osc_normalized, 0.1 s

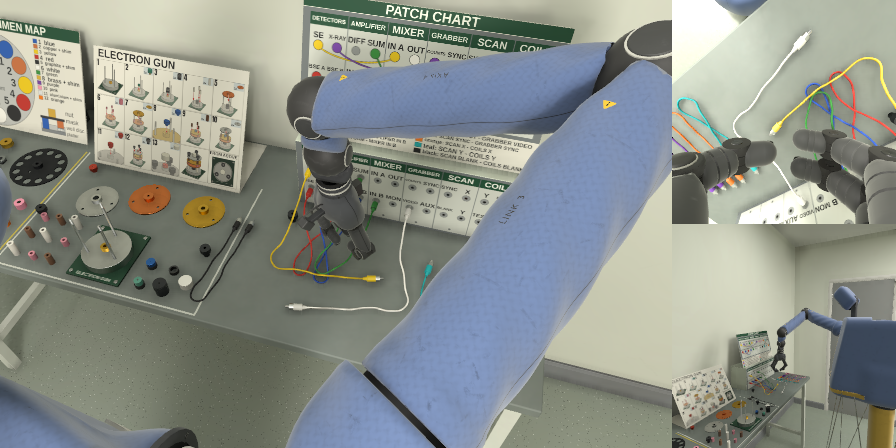R 679 -136 1011, 14 -10 -99, 60 80 0, 14, tips 0 -19 159, 15 18 160, -15 18 160. Base. Camera 24 -310 1843, 63 19 -75, 29 -96 0

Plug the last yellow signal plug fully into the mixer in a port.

[0.044, -0.043, -0.002, 0.000, -0.002, -0.175, 0.81, 0.000, 0.000, 0.000, 0.000, 0.000, 0.000, 0.000, 0.000, 0.000, 0.000, 0.000, 0.000]
